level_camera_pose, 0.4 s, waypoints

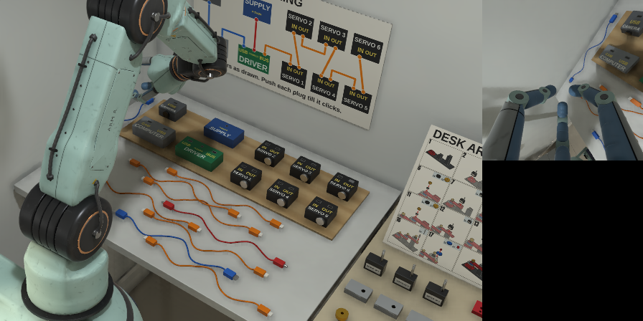R -196 886 1332, -67 60 43, 50 80 -34, 24, tips 0 -20 147, 18 10 146, -18 10 146. Base. Camera 1152, 3 64 77, 100 -5 0
R451722583433560543550580466024t500500500i500500500m500500500 B500500500

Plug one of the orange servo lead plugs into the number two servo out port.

R451746583433560543550580466025i501501500m499501500
